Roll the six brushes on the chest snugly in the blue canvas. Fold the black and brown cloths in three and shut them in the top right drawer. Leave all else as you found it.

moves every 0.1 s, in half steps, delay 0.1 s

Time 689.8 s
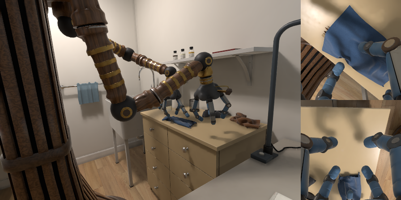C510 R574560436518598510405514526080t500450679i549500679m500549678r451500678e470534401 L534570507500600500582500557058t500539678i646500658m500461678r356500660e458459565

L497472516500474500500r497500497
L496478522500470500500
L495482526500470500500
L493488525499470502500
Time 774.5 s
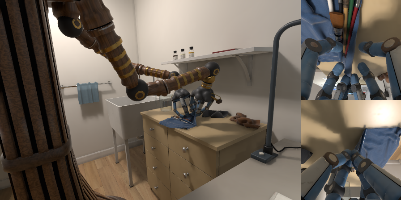C510 R570567480482593532406474522005t500491681i509502683m500516681r489500684e483519431 L559573499522589460530533590050t500535679i535500679m500465679r465500679e449480561

L501502496t500488500i488500500m500512500r512500500
L501504496t500497499i495500498m500505498r505500498
L501504498t500494498i490500496m500510496r510500496
L502502499t500499500i499500500m500501500r501500500
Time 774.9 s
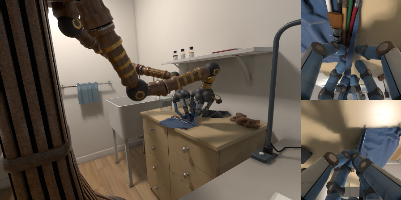C510 R570567480482593532406474522005t500491681i509502683m500516681r489500684e483519431 L559574499522589460530533590031t500526678i525500677m500475677r475500677e449480560

L502502499t500496499i496500499m500504499r504500499
L501502496t500496498i494500498m500506498r506500498
Lt500499501i500500501m500500501r500500501
Lt500501501i501500501m500499501r499500501
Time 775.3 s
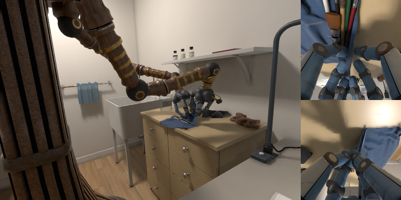C510 R570567480482593532406474522005t500491681i509502683m500516681r489500684e483519431 L560575499522589460530533590023t500522678i521500677m500480677r479500677e450481559

Lt500498500i498500499m500502499r502500499
Lt500493496i490500495m500509495r509500495
Lt500493497m500510496r510500496
Lt500503502i505500503m500495503r495500503
Lt500503502i505500503m500496503r495500503
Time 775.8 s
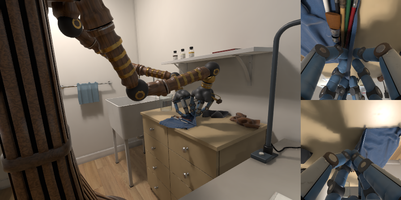C510 R570567480482593532406474522005t500491681i509502683m500516681r489500684e483519431 L560575499522589460530533590010t500516675i513500674m500486674r486500674e450481559

Lt500499500i499500500m500501500r501500500
Lt500503501i504500502m500496502r496500502
hold
Lt500504502
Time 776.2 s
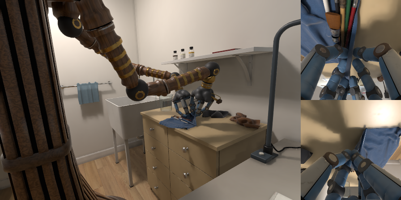C510 R570567480482593532406474522005t500491681i509502683m500516681r489500684e483519431 L560575499522589460530533590024t500522678i521500678m500479678r479500678e450481559

hold
hold
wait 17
L499500498t500496500i497500500m500504500r504500500
L499502498t500495500i495500500m500505500r505500500
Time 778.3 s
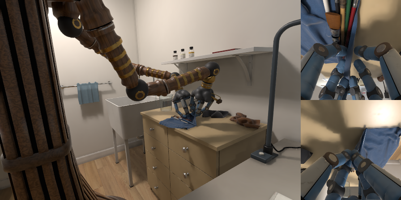C510 R570567480482593532406474522005t500491681i509502683m500516681r489500684e483519431 L560575499522589460530533590024t500522679i522500679m500478679r478500679e450481559

L501502498t500495500m500505500r505500500
L501502498t500495500i495500500m500505500r505500500
L501504498t500495500i495500500m500505500r505500500
Lt500495500i495500500m500506500r505500500
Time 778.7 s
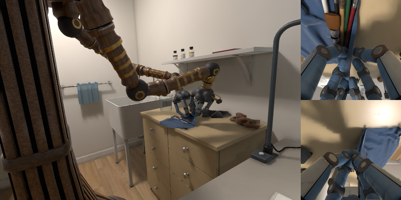C510 R570567480482593532406474522005t500491681i509502683m500516681r489500684e483519431 L560576499522589460530533590011t500515679i516500679m500484679r484500679e450481559

Lt500495500i494500500m500506500r506500500
L499498498t500495500i494500500m500506500r506500500
Lt500494499i494500499m500507499r507500499
Lt500493499i491501500m500509501r509499500
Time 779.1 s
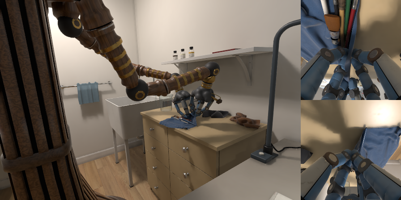C510 R570567480482593532406474522005t500491681i509502683m500516681r489500684e483519431 L560576498522589460530533590005t500512680i513499681m501488681r487501681e450481558

Lt500492499i490501500m499510499r510499500
Lt500490499i496502497m499511497r511499498
Lt500490496i488502495m499513494r512500495
Lt500491494i486502494r513499494
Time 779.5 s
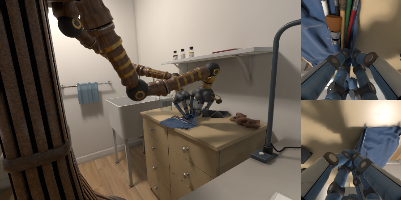C510 R570567480482593532406474522005t500491681i509502683m500516681r489500684e483519431 L560576498522589460530533590002t500510684i513498684m501489684r489501684e450482558

Lm499513494
hold
hold
hold
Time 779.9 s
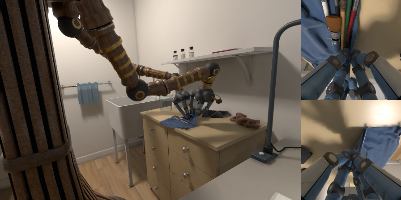C510 R570567480482593532406474522005t500491681i509502683m500516681r489500684e483519431 L560576498522589460530533590003t500511682i512499685m501488684r489501684e450482558

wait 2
L498498499
L498498501502500501500
L495496503
L494496505504500501500
L494496507
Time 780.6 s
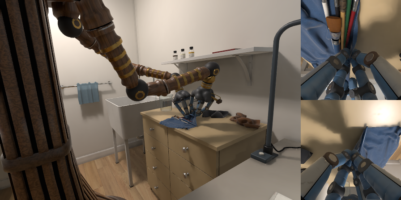C510 R570567480482593532406474522005t500491681i509502683m500516681r489500684e483519431 L560576499522590461530532590002t500510682i512498684m501488684r489500684e450481559

L494496507504500501500
L493496508505500504500
L493496508505500504500
L493496508505500504500
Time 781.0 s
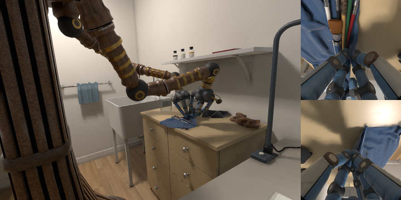C510 R570567480481593532406474522005t500491681i509502683m500516681r489501684e483519431 L559575501521591463530530591002t500510682i512498684m501488684r489500684e450479560

L493496508
L493496508504500501500
L491496510506500502500
L493496508505500504500
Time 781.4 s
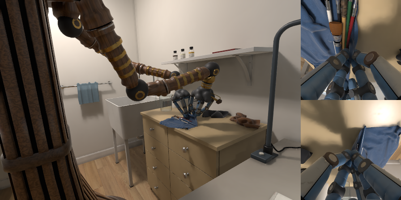C510 R570567480481593532406474522005t500491681i508502683m500516681r489502684e483519431 L558575502520592466529528591003t500510682i512498684m501488685r488500684e450478561

L493498508
L493498508503500503500
hold
hold
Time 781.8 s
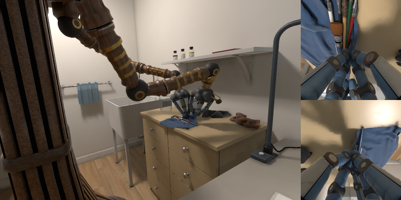C510 R569567480481593532406474522005t500491681i508503683m500516681r489502684e483519431 L557574503518593467529527592002t500510681i512498684m501488685r488499684e451477561

L496500505
hold
hold
hold
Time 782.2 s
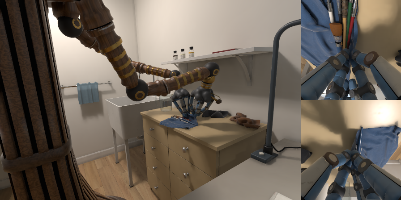C510 R569567480481593532406474522005t500491681i508503683m500516681r489502684e483519431 L557574504518593467529527592002t500510681i512498684m501488685r488499684e451477561

hold
hold
hold
hold
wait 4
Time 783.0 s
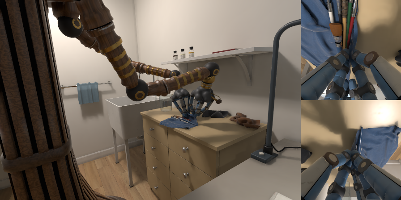C510 R570567480481593532406474522005t500491681i508503683m500516681r489502684e483519431 L557574504518593467529527592002t500510681i512498684m501488685r488500684e451477561

hold
hold
hold
hold
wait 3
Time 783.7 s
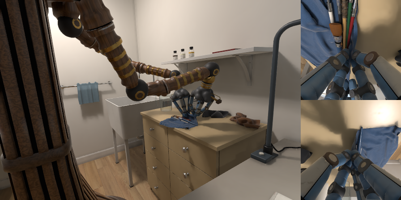C510 R570567480481593532406474522005t500491681i508503683m500516681r489502684e483519431 L557574504518593467529527592002t500510681i512498684m501488685r488500684e451477561

hold
hold
hold
hold
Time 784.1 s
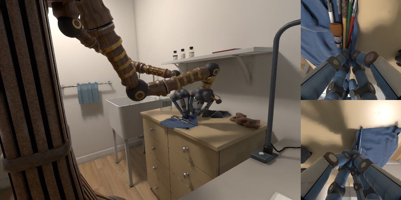C510 R570567480481593532406474522005t500491681i508503683m500516681r489502684e483519431 L557574504518593467529527592002t500510681i512498684m501488685r488500684e451477561

hold
hold
hold
hold
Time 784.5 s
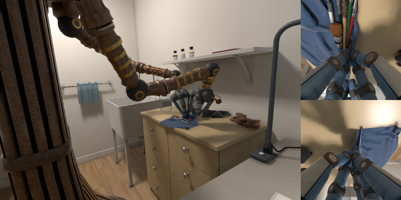C510 R570567480481593532406474522005t500491681i508503683m500516681r489502684e483519431 L557574504518593467529527592002t500510681i512498684m501488685r488500684e451477561

hold
hold
hold
hold
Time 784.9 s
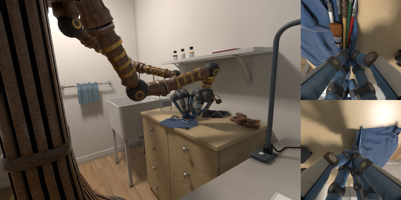C510 R570567480481593532406474522005t500491681i508503683m500516681r489502684e483519431 L557574504518593467529527592002t500510681i512498684m501488685r488500684e451477561

hold
hold
hold
hold
hold
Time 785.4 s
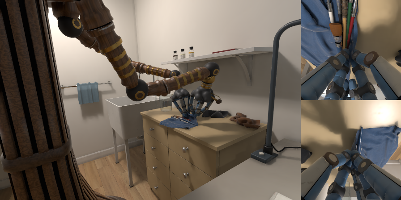C510 R570567480481593532406474522005t500491681i508503683m500516681r489502684e483519431 L557574504518593467529527592002t500510681i512498684m501488685r488500684e451477561

hold
hold
hold
hold
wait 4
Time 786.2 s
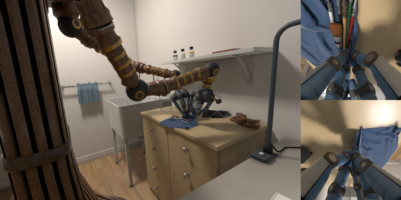C510 R570567480481593532406474522005t500491681i508503683m500516681r489502684e483519431 L557574504518593467529527592002t500510681i512498684m501488685r488500684e451477561

hold
hold
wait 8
L496500505i488502494e509492498
L496500507504500501500t500493497i488502495r512500495e509492498
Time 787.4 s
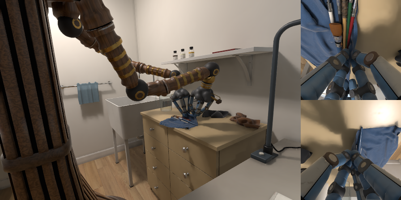C510 R570567480481593532406474522005t500491681i508503683m500516681r489502684e483519431 L557574504518593467529527592002t500510681i512498684m501488685r488500684e451476561

L495498509m499513495e507496498
L493500508504500501500
L493500510506498502500
L491500508
